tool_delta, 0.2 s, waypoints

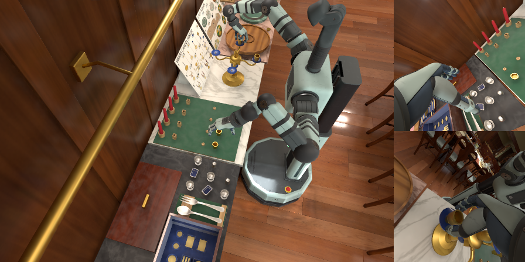R 254 1124 1457, -1 100 0, 85 1 -53, 42, tips 12 12 104, 19 67 105, 6 67 105, -8 34 55. L 90 989 661, 0 100 0, 98 0 -18, 81, tips 13 10 103, 18 -89 104, 3 -89 105, -11 -90 102. Base. Camera 1344, -2 83 56, 100 2 0

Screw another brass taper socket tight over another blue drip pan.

R499500499500500460500t501500500i500500500r500500500 L499500500500500500500 B500500500
